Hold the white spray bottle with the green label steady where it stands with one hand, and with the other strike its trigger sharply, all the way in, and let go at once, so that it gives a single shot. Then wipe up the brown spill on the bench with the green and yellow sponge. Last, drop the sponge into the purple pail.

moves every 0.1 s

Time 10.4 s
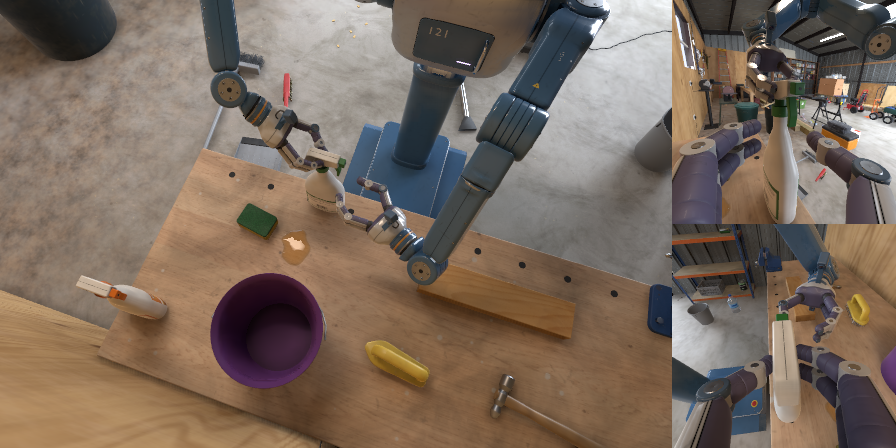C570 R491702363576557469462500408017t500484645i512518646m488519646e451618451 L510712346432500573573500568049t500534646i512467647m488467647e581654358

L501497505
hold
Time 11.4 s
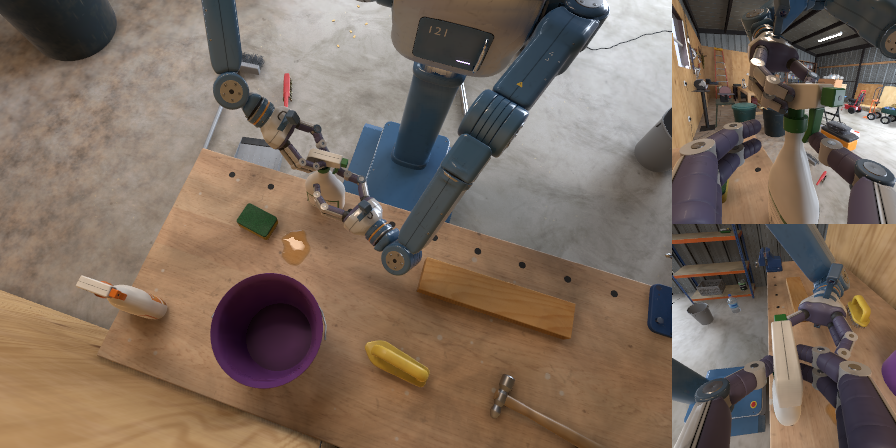C570 R492702362576557469462499408017t500484644i512518646m488519646e452617448 L499712351433500574574500567051t500536645i512467647m488467647e575659362

R494497508 L553495480500498500500
R494497508 L543496485
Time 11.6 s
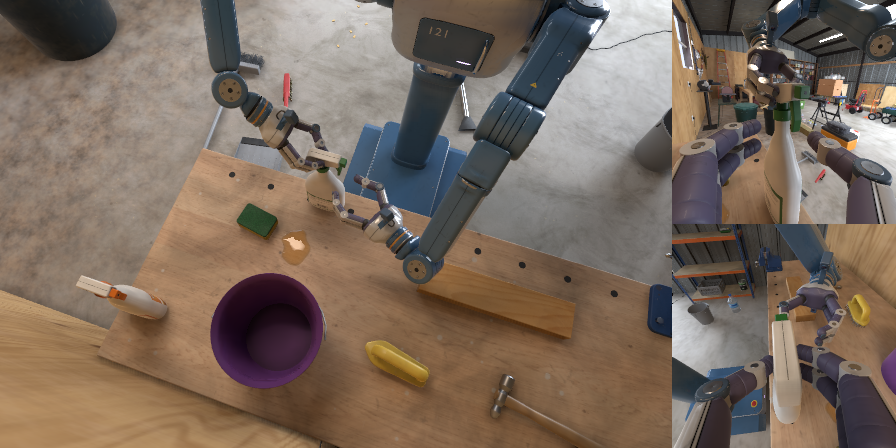C570 R492702363576557469462500408017t500484644i512518646m488519646e452617450 L510711345432500573573500568050t500534646i512467647m488467647e580655359

L518498497
hold
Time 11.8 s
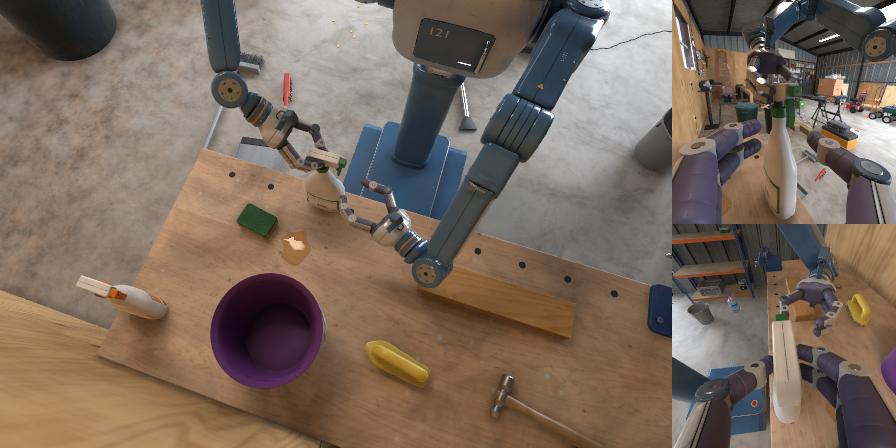C570 R492702363576558469462500408017t500484644i512518646m488519646e451618451 L512711344432500573573500568050t500534646i512467647m488467647e582653357

L501499506
hold
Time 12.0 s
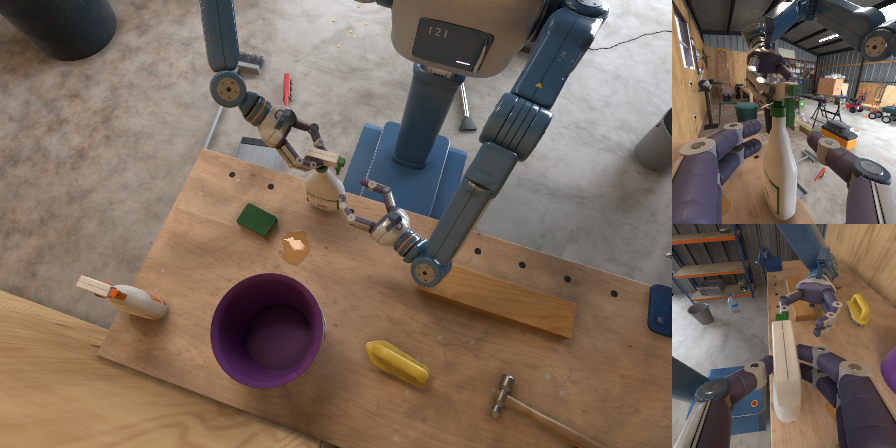C570 R491702363576557468462500408017t500484644i512518646m488519646e451618451 L512711345432500573573500568049t500534646i512467647m488467647e582653357

hold
R499497506 L504499504
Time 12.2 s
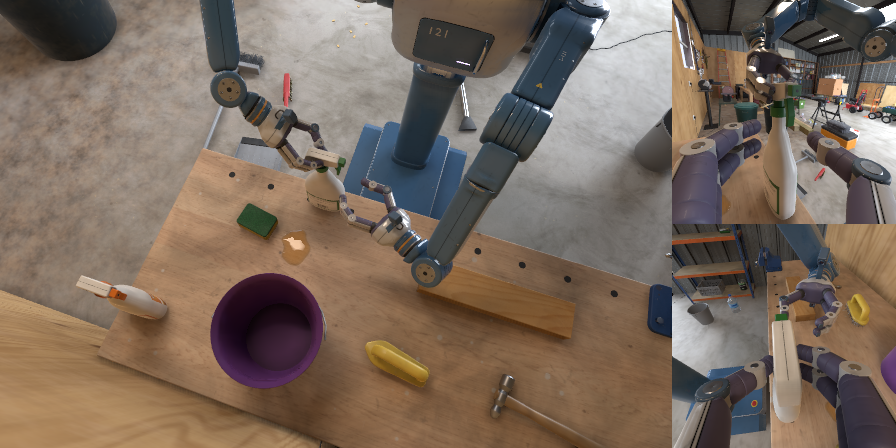C570 R491702363576557469462500408017t500484644i512518646m488519646e451618451 L512711344432500573573500568049t500534646i512467647m488467647e582653357

hold
R498497507
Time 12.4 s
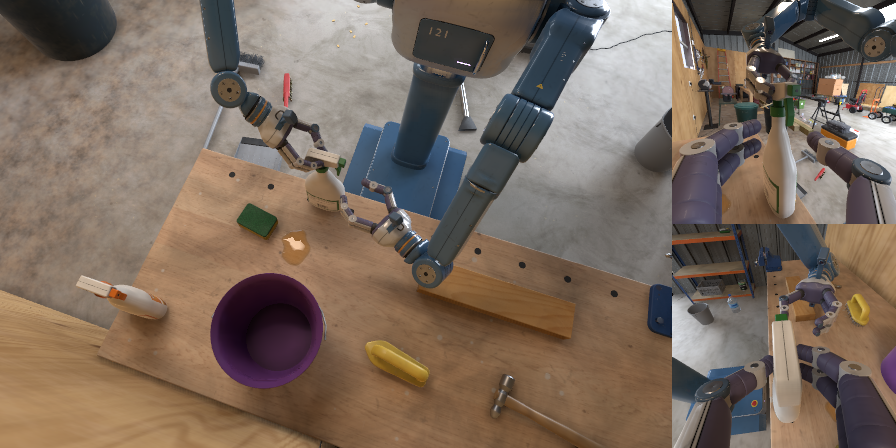C570 R491702363576557469462500408017t500484644i512518646m488519646e451618451 L512711344432500573573500568049t500534646i512467647m488467647e582653357

L502499506
hold
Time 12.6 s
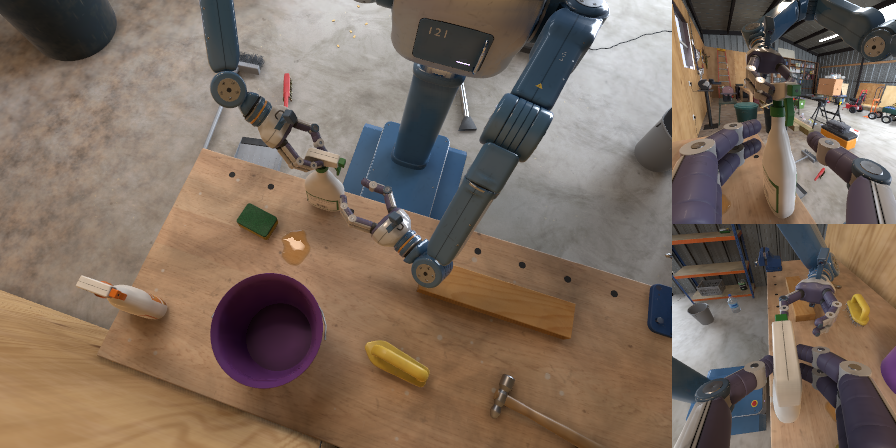C570 R491702363576557469462500408017t500484644i512518646m488519646e451618451 L512711344432500573573500568049t500534646i512467647m488467647e582653357

hold
R498498507t500516494i500487496m500487496 L517494504500500501500t500512500i500488500m500488500
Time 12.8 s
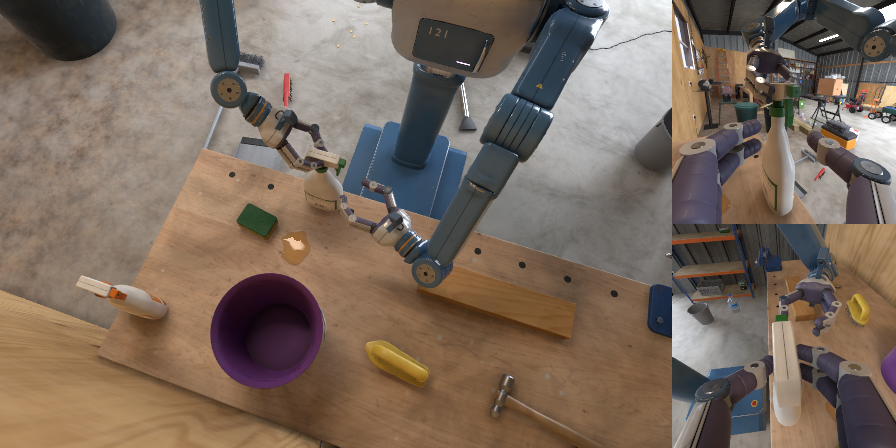C570 R491702363576557469462500408017t500484644i512519646m488519646e451618451 L513711344432500573573500568050t500534646i512467647m488467647e582653357

R498498507t500500499i500499500m500499500 L533490503t500524500i500476500m500476500
Rt500498500i500502500m500502500 L542487503t500534500i500468500m500468500
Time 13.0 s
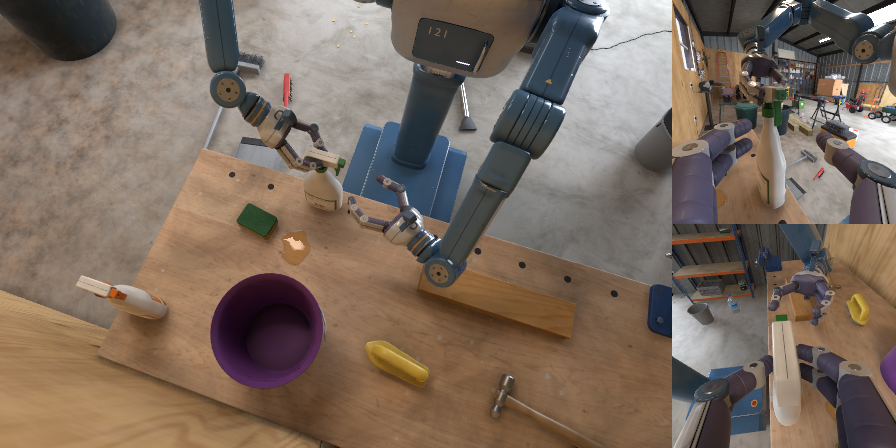C570 R491702363576557468462500408019t500483645i512519647m488519646e451618451 L519709344432500573573501568070t500544646i512457647m488457647e585649356

R499497508t500496500i500504500m500504500 L544487502t500531499i500472500m500472500
R491489510t500490500i500511500m500511500 L543487501500500500500t500520499
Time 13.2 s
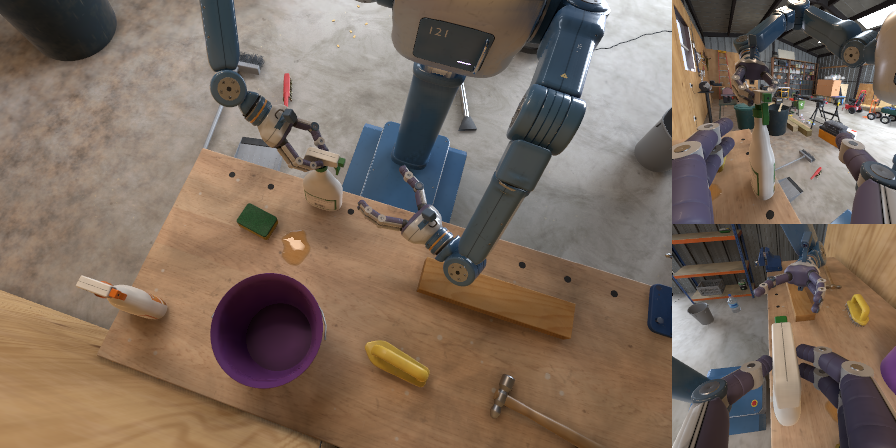C570 R491701363576558469462500408025t500480645i512522647m488522646e451618451 L530706344431500573573501569121t500571646i512433647m488433647e590644355

R481482514t500474500i500522500m500522500 L541488501t500508499i500490499m500490499
R468486515501499499500t500459498i500530500m500530500 L535489501
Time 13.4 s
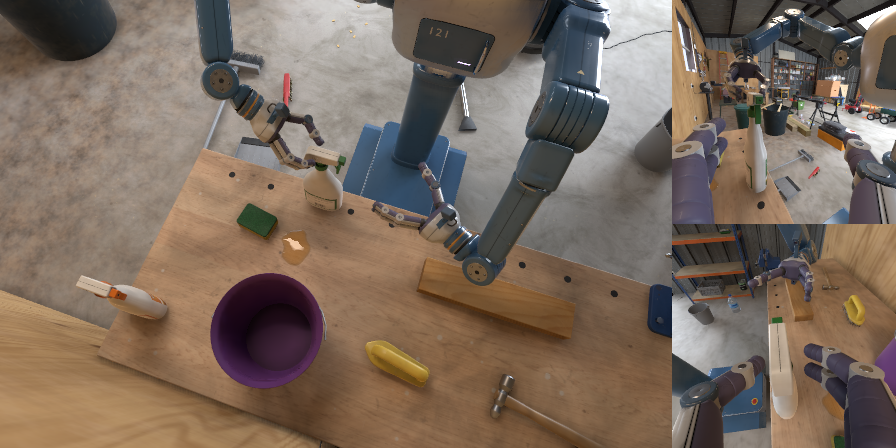C570 R488698364575558468461500408042t500471645i512530647m488530647e449620456 L537705344431500572572500569126t500575646i512429647m488429647e596639353

R459498514503499498500t500470499m500523500 L529490502
R455515507t500487500 L525492501i500499500m500499500
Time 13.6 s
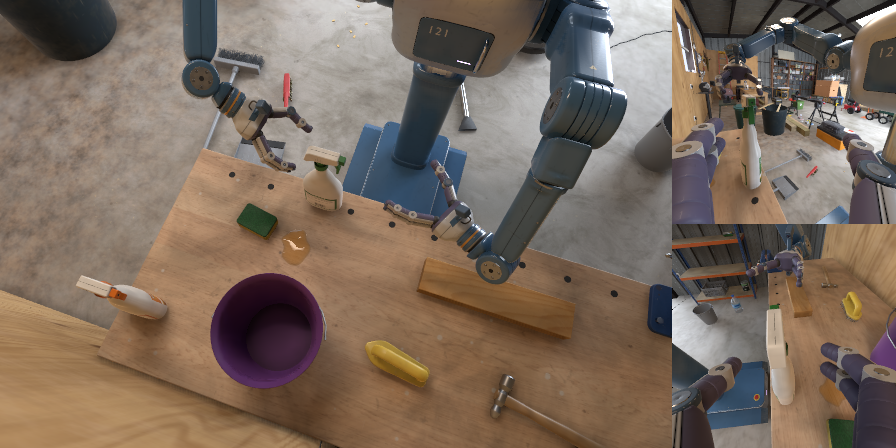C570 R476698366577557470462502407090t500443644i512550647m488550647e447624458 L545702345431500572572501569126t500575646i512426647m488426647e601636352

R458530499502500499500t500501501 L520495500
R463538493501501500500 L512497500
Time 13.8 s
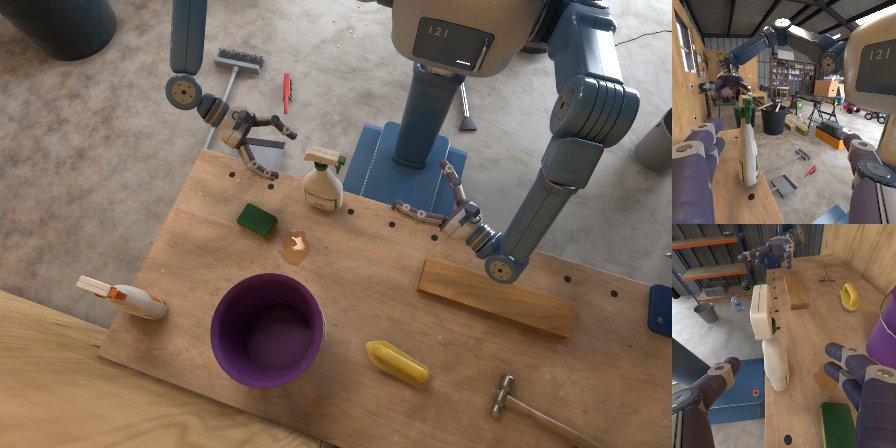C570 R469704365577556471463503407092t500444645i512552647m488552647e447626451 L548701345431500573573500569126t500575646i512426647m488426647e604635352

R467541490500502500500
R469542488500504501500
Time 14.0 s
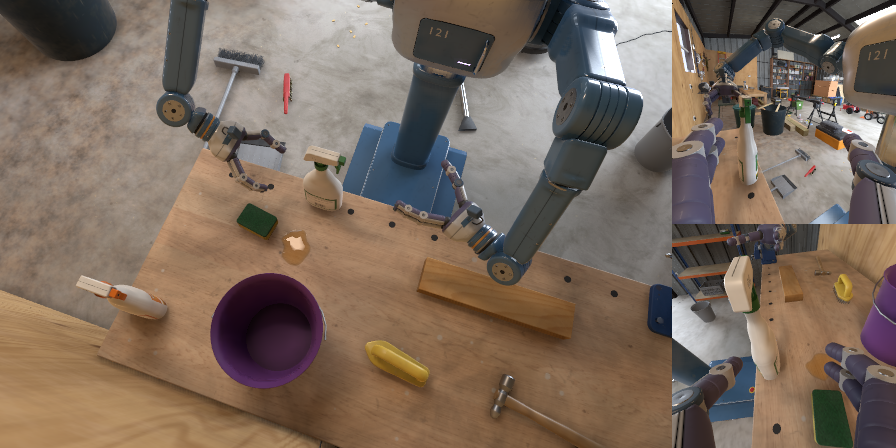C570 R462713361577556470462503408090t500446645i512553647m488553647e447629441 L549701344431500573573500569126t500575645i512426647m488426647e605634352

R470543486500505502500
R472544485500505502500
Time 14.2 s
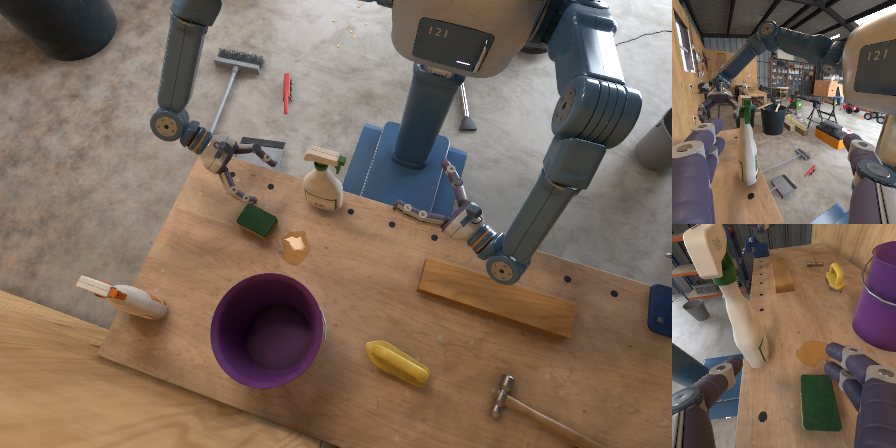C570 R454725357576556467458503409090t500446645i512553647m488553647e448635432 L549701344431500573573500569126t500575645i512426647m488426647e605634352

R474543485499505501500
R478538487499504501500
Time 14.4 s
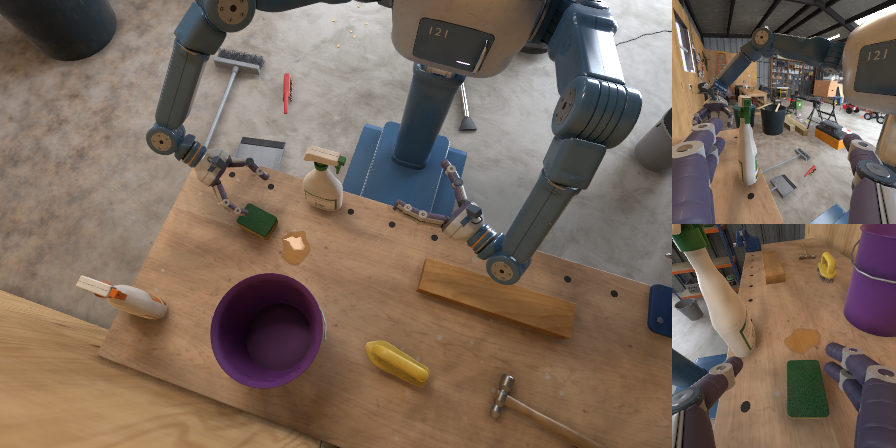C570 R448734353575556465456503410090t500446645i512553647m488553647e449645423 L549701344431500573573500569126t500575645i512426647m488426647e605634352

R483532490499504502500
R487527494499504502500
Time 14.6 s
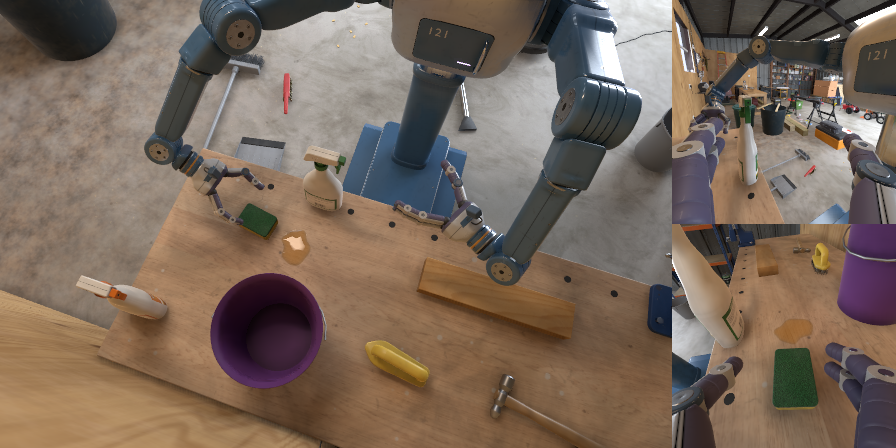C570 R445739350574557463454502411090t500446645i512553647m488553647e450653417 L549701344432500573573500568126t500575645i512426647m488426647e605634352

R492520497499504502500
R497510500
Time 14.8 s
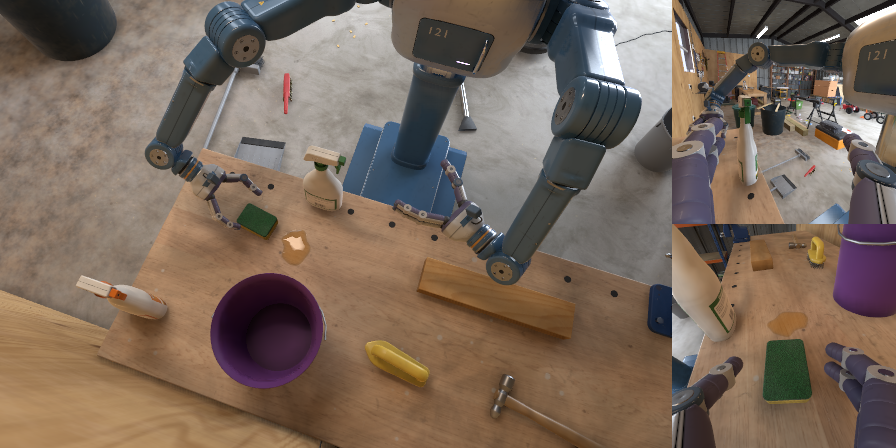C570 R442745348573557461452501412090t500446645i512553647m488553647e451660415 L549701344432500573573500568126t500575645i512426647m488426647e605634352

hold
hold
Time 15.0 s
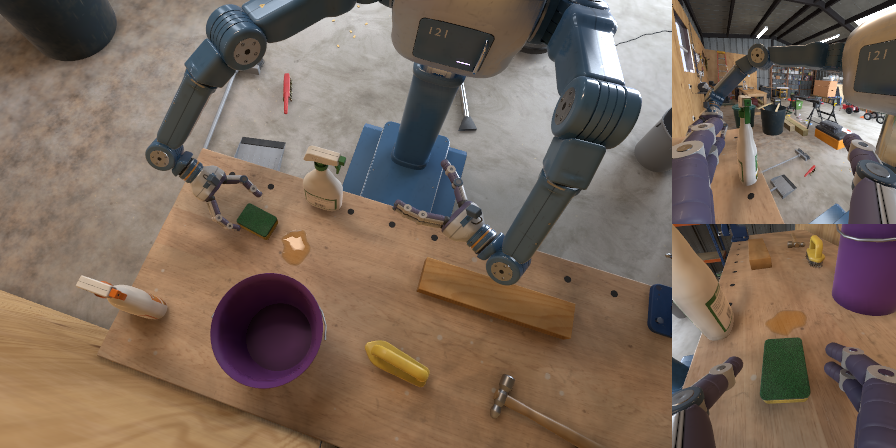C570 R442745348572557461452501412090t500446645i512553647m488553647e452661415 L549701344432500573573500568126t500575645i512426647m488426647e605634352

hold
R501498505
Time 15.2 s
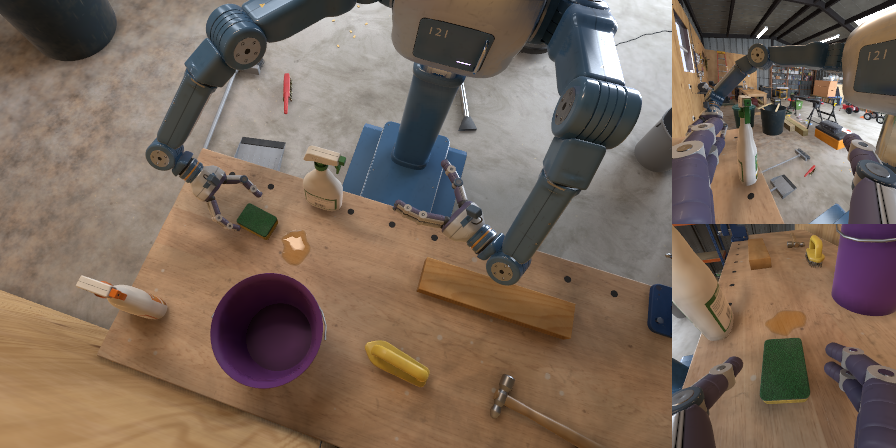C570 R442745348572557461452500412090t500446645i512553647m488553647e452661415 L549701344432500573573500568126t500575645i512426647m488426647e605634352

hold
L500499502
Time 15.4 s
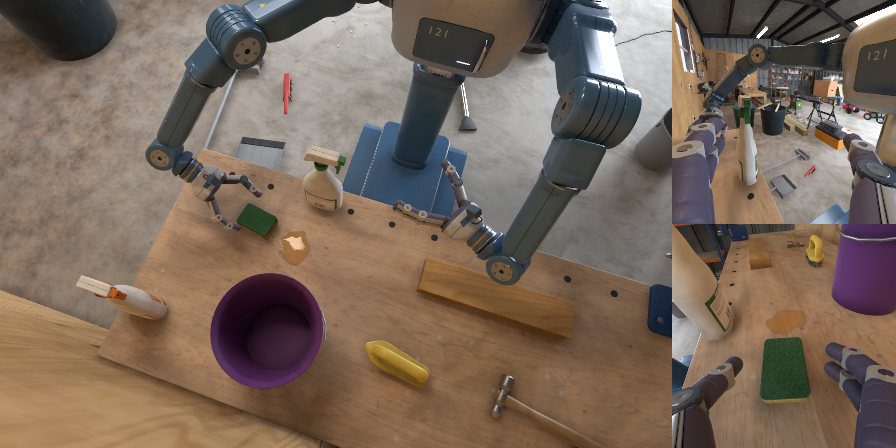C570 R442746348572557461452500412090t500446645i512553647m488553647e452661415 L549701344432500573573500568126t500575645i512426647m488426647e605634352

hold
L500499502
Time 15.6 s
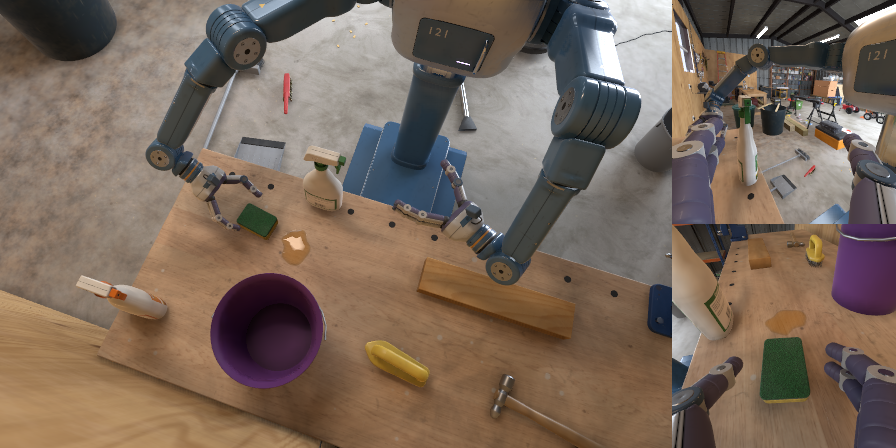C570 R442746348572557461452500412090t500446645i512553647m488553647e452661415 L548701344432500573573500568126t500575645i512426647m488426647e605634352

hold
hold
